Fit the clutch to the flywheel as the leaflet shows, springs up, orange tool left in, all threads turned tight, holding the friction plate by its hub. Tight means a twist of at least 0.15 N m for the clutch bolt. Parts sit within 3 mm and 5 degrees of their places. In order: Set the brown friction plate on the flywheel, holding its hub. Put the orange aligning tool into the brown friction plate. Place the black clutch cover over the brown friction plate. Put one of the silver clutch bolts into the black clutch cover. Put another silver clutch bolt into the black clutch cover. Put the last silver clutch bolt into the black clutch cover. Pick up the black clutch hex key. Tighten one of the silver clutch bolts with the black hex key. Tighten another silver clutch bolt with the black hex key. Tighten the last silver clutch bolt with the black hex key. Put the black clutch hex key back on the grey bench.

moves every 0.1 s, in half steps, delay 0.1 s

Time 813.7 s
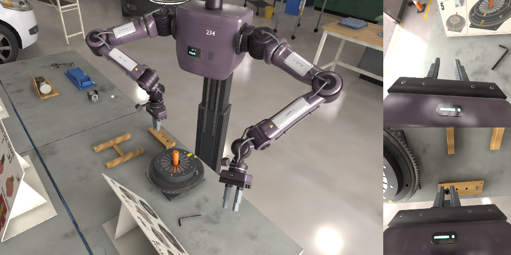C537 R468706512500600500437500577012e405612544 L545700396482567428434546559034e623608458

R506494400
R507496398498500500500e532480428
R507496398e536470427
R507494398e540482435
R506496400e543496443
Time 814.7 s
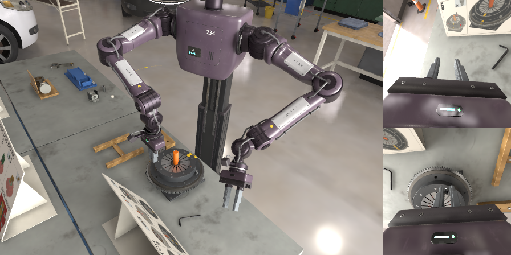C537 R471704455500600501437500577012e426607509 L545700396482567428434546559034e623608458

R505518462
R503528488
R504534504
R505538510
R507534509
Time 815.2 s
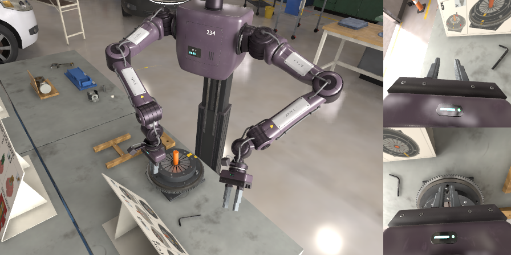C537 R472711448500600500437500577012e435610504 L545700396482567428434546559034e623608458

R505524506
R503516506
R500508504
hold
hold
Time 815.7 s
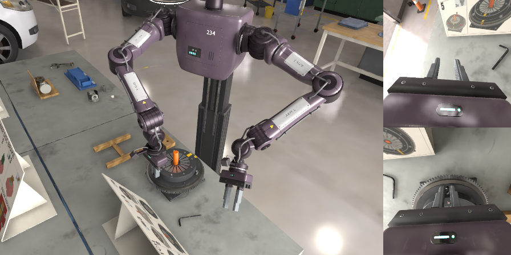C537 R473716448500600500437500577012e436613504 L545700396482567428434546559034e623608458

hold
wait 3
R498502502
R498504502
R500506504
R500506504
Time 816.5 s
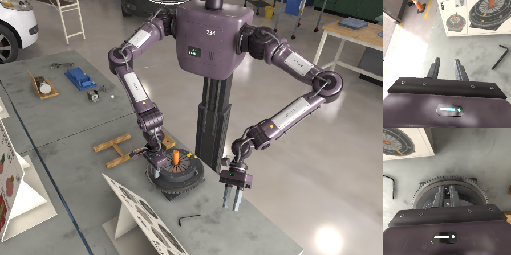C537 R473717448500600500437500578012e437614504 L545700396482567428434546559034e623608458

R500506504
R500504502
R500502502
hold
hold
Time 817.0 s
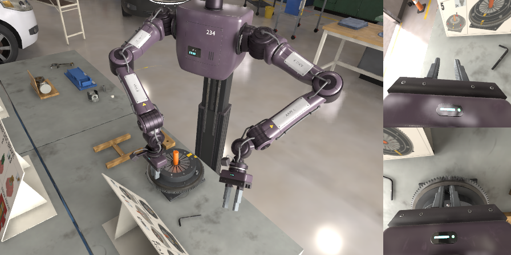C537 R473718448500600500437500577012e437614504 L545700396482567428434546559034e623608458

R500498502
hold
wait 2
R500500502500500500514
hold
hold
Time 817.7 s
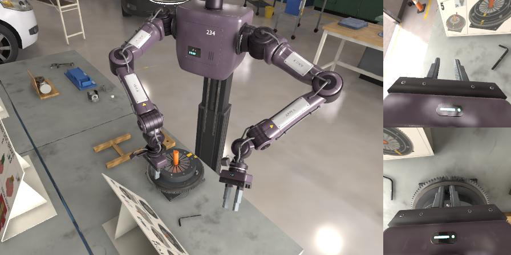C537 R473718448500600500437500577012e437614503 L545700396482567428434546559034e623608458

hold
R500500504
hold
R498494504
R498486504
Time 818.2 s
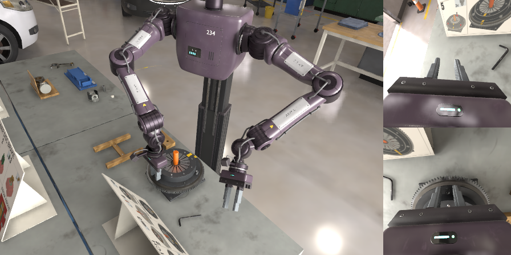C537 R473719448500600500437500577026e438615503 L545700396482567428434546559034e623608458

R498474502
R496458502
R496448504
R495444512500498500500
R495454532500490500500
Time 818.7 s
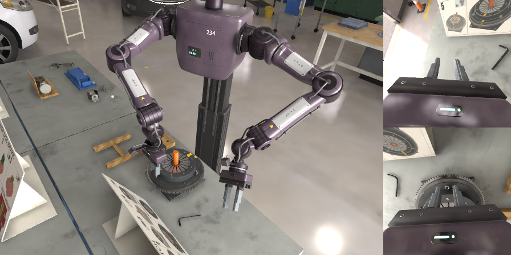C537 R472710448500600500437500577026e434610504 L545700396482567428434546559034e623608458

R488474565500482500500
R486492593500474500500
R485500605500470500500
R485504607500470500500
R487506607500470500500e456492548
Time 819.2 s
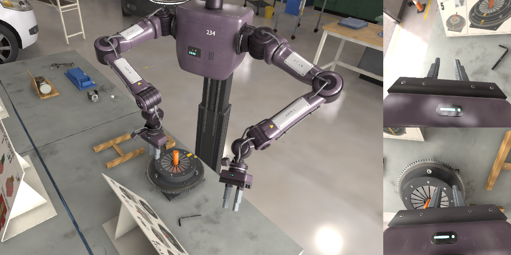C537 R470704466500600499423500564026e421607514 L545700396482567428434546559034e623608458

R487504605502470500500
R487504605502470500500
R487504607500470500500
R485504607500470500500
R485504607502470500500
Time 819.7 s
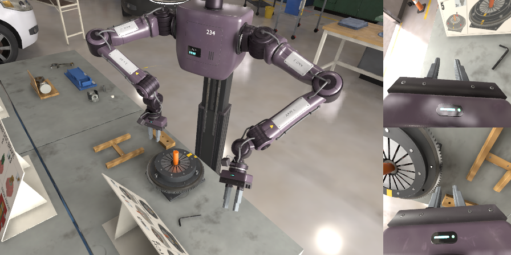C537 R468705493500600500409500542026e409605530 L545700396482567428434546559034e623607458

R487506607502470500500
R487510605500470500500
R487520601500470500500
R488530599500470500500e482512595
R488540595500470498500e490518618
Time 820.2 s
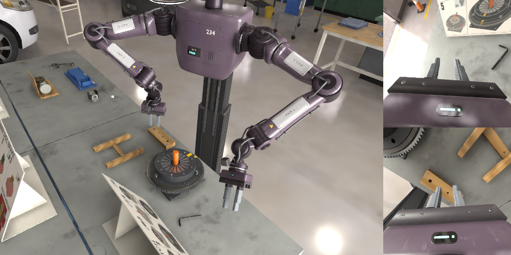C537 R464707522500600500401500513026e402606550 L545700396482567428434546559034e622608458

R488546589500470498500e500516622
R487550579500474500500e505508603
R489548559500480500500e508506567
R494540528500488500500
R499526506
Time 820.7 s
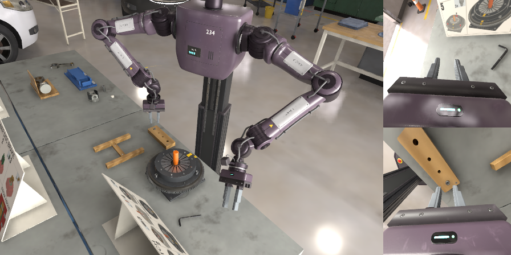C537 R461721547500600500401500486026e402609578 L545700396482566428434546559034e623608458

R502512500
hold
hold
hold
hold
